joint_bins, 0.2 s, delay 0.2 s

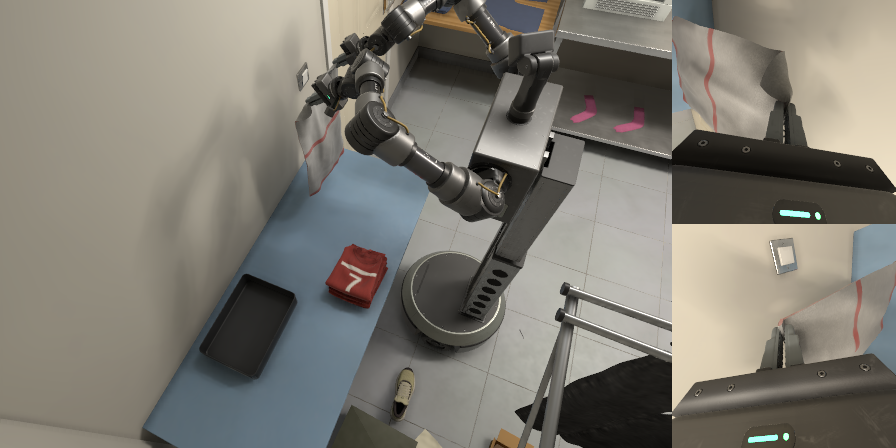R joints 130 13 -110 95 -68 -14 82, 674 -102 629, 79 0 -61, -61 0 -79, 5. L joints 128 14 -107 95 -71 -15 80, 673 104 629, 79 -1 -62, 62 -1 79, 4. Torso joints 942. Base. Camera 98 987 1573, 27 -44 -85, -90 -43 -6

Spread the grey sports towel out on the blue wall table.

127 127 128 126 128 128 127 16 127 129 128 127 129 128 127 0 128 128 128 128
